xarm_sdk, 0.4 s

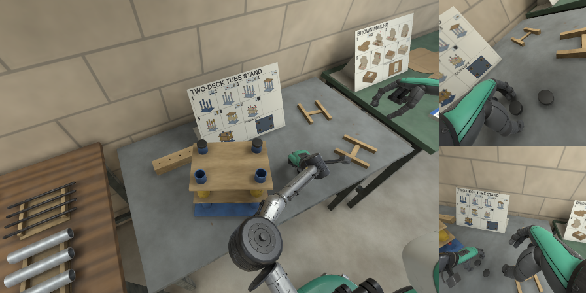R 541 -294 312, 8 50 -86, 99 -17 -1, 46, tips 15 16 124, 24 77 126, 7 77 125, -10 40 66, -22 40 59. L 587 -114 27, -5 -13 -99, -94 34 0, 54, tips 15 -12 124, 24 -81 125, 6 -81 125, -10 -40 66, -21 -39 59. Base. Camera 312 357 770, 57 -24 -79, -43 -90 -4
right.set_servo_cartesian([541.3, -294.2, 311.9, -179.6, -30.6, 80.2])
right.set_gripper_position(410)
right.move_thumb(14.6, 15.9, 124.4)
right.move_index(23.7, 77.4, 125.5)
right.move_middle(6.6, 77.2, 125.5)
right.move_ring(-10.1, 40.2, 66.0)
right.move_little(-21.6, 39.6, 59.1)
left.set_servo_cartesian([586.9, -114.0, 27.4, 179.9, -7.9, -110.1])
left.set_gripper_position(478)
left.move_thumb(14.6, -12.0, 124.2)
left.move_index(24.0, -80.9, 125.4)
left.move_middle(6.3, -81.1, 125.4)
left.move_ring(-10.1, -40.3, 65.7)
left.move_little(-21.1, -39.4, 59.2)
base.move(0.0, 0.0, 0.0)

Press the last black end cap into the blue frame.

right.set_servo_cartesian([541.3, -294.2, 311.7, -179.6, -30.6, 80.2])
right.set_gripper_position(413)
right.move_thumb(14.6, 16.0, 124.4)
right.move_middle(6.6, 77.3, 125.5)
right.move_ring(-10.1, 40.2, 65.4)
right.move_little(-20.9, 39.7, 58.6)
left.set_servo_cartesian([587.0, -114.0, 27.4, 179.9, -7.9, -110.1])
left.set_gripper_position(346)
left.move_thumb(14.7, -19.8, 124.2)
left.move_index(24.0, -72.5, 125.5)
left.move_middle(6.2, -72.7, 125.4)
left.move_ring(-10.1, -40.4, 65.4)
left.move_little(-21.4, -39.4, 58.6)
base.move(-0.2, -0.3, 0.0)
